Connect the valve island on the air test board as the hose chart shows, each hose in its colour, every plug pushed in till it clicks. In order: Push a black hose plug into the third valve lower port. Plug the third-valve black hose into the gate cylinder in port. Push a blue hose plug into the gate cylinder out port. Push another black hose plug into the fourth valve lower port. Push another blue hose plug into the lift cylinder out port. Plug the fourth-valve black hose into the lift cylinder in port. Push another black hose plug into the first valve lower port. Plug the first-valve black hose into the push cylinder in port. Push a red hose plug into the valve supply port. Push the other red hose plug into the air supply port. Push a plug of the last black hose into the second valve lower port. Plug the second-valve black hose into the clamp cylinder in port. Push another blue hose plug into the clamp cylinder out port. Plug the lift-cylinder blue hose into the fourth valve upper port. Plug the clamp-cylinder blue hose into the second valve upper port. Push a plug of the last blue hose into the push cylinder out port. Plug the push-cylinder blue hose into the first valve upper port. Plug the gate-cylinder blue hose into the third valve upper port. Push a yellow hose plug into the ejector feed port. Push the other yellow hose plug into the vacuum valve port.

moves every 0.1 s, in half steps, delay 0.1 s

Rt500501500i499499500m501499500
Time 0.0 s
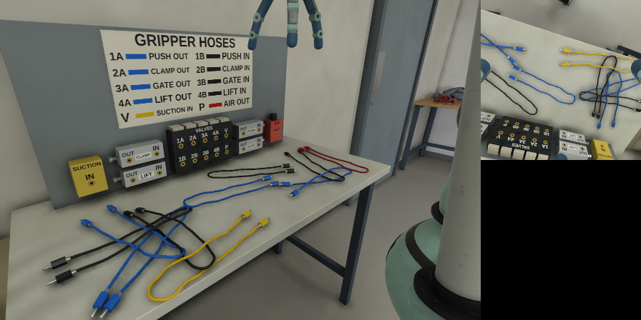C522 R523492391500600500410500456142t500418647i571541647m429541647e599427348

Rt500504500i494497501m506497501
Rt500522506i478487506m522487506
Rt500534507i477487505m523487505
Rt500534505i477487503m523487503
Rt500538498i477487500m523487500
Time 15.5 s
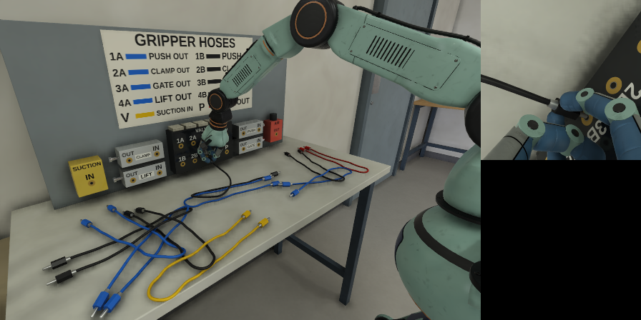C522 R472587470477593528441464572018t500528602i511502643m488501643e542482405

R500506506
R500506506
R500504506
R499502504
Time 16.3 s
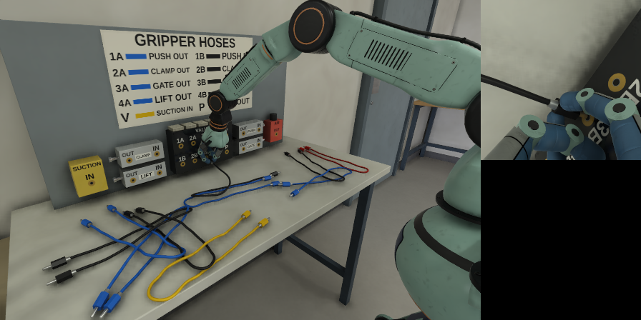C522 R472589472477593528441464573018t500528603i511502643m488501643e542484407

R499502503
R500500500
hold
hold
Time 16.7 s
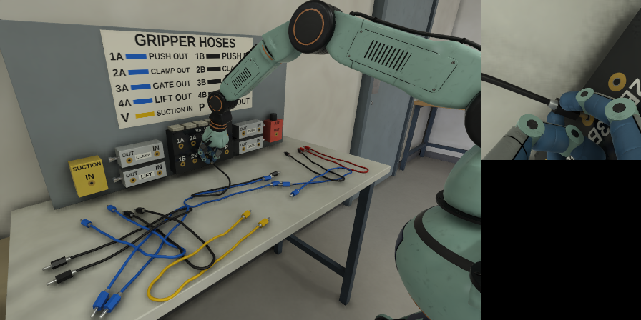C522 R472589472477593528441464572018t500528602i511502643m488501643e542485407

hold
hold
hold
R499498503502500499500
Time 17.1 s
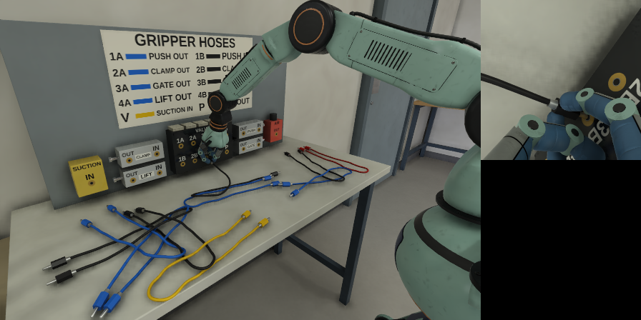C522 R472589472477593528441464572018t500528603i511502643m488501643e542485407

R497494503503500501500
R497490503506500504500
R500488500506500506500
hold
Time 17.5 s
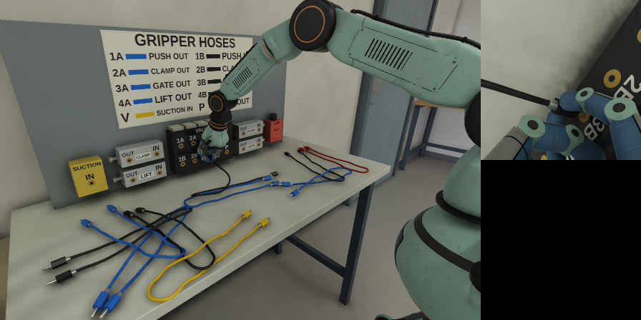C522 R471588473476592531442461571018t500528602i511501643m488501643e542484406

R500496500
hold
hold
hold
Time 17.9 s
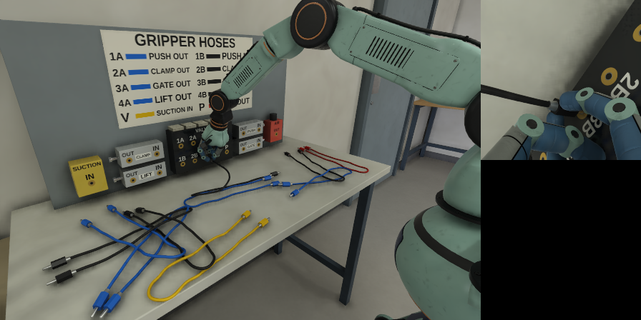C522 R471587473475592531442460571019t500528602i511501643m488501643e543482406

R501498502
R499500504503498501500
R496500508
R492498509
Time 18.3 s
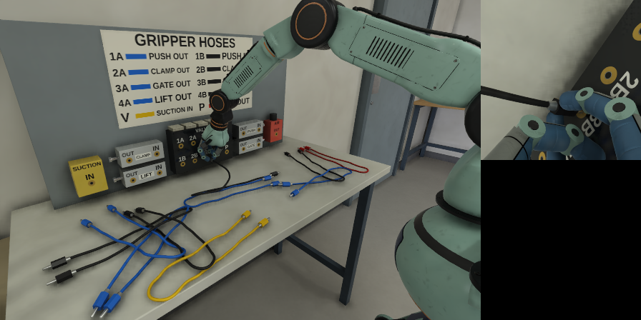C522 R471587473474591532442459570019t500528603i511501643m488500643e543482406

R491498511
R489498512
R489498512
R489498512
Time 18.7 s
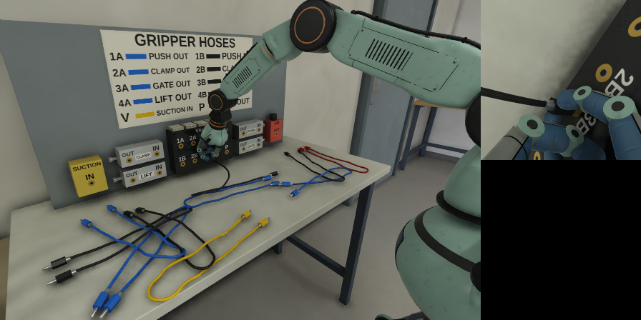C522 R470587475474591532442459570019t500528602i511498641m488498642e542484407

R492496509
hold
R499498503
R502498499
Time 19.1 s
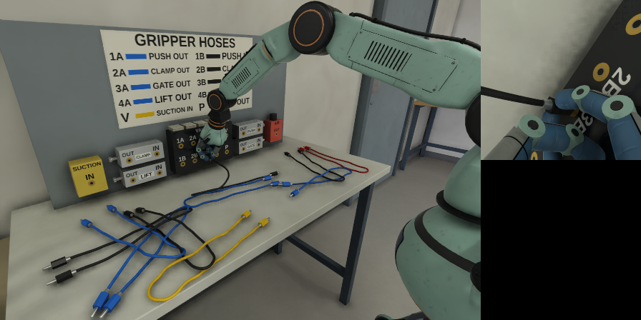C522 R469587475474591532442459570019t500528603i511496641m487496641e542485407

hold
R500498500
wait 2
Ri500504499m501503498
Ri509505499m491505499
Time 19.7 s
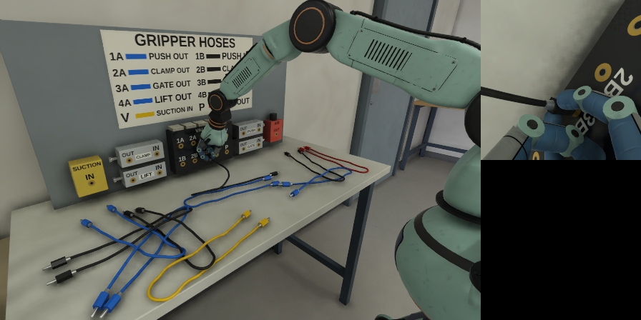C522 R470587475474591532442459570019t500528602i511498642m488498642e542484407

hold
Ri509505498m491506498
Ri508508504m493508503
Rt500500499i503508505m498508505
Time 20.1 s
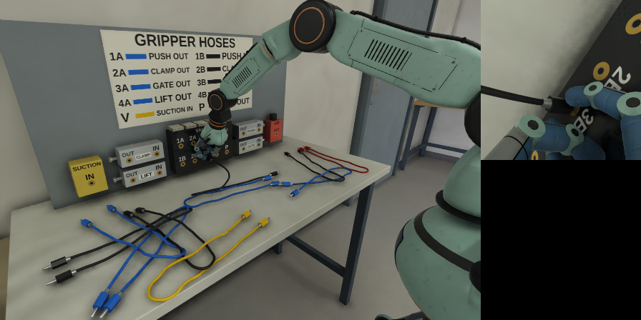C522 R470586475474591532442459570031t500528603i520504640m479504640e542484407

Rt500500498i498505504m503505504
Rt500500499i497503503m503503504
hold
hold
